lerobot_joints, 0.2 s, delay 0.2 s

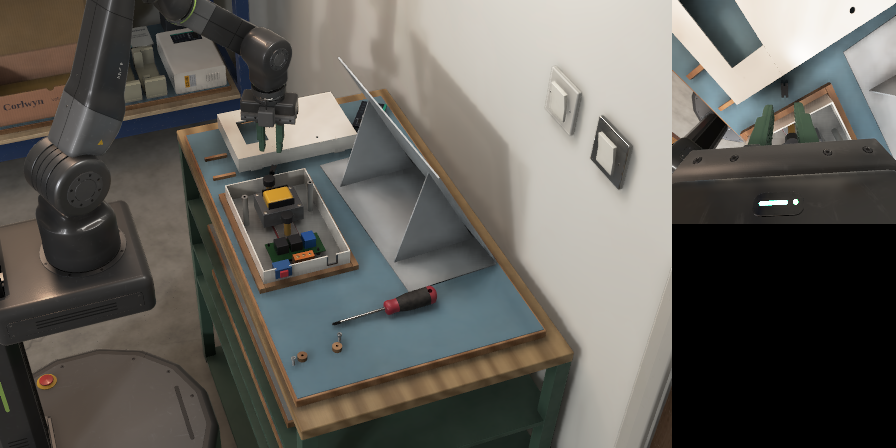R joints -23 33 99 0 48 -39, 478 110 108, -1 0 -100, 89 -46 0, 25. Torso joints 423. Base. Camera 19 -1503 1370, 26 70 -66, 94 -34 1
{"j1.pos": -23.4, "j2.pos": 33.2, "j3.pos": 98.9, "j4.pos": 0.2, "j5.pos": 48.0, "j6.pos": -39.4, "grip.pos": 22, "t1.pos": 423.0, "forward.pos": 0.0, "left.pos": 0.0, "turn_left.pos": 0.0}

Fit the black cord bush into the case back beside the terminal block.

{"j1.pos": -23.3, "j2.pos": 36.9, "j3.pos": 99.7, "j4.pos": 0.2, "j5.pos": 43.7, "j6.pos": -36.9, "grip.pos": 22, "t1.pos": 423.0, "forward.pos": 0.0, "left.pos": -0.2, "turn_left.pos": 0.0}
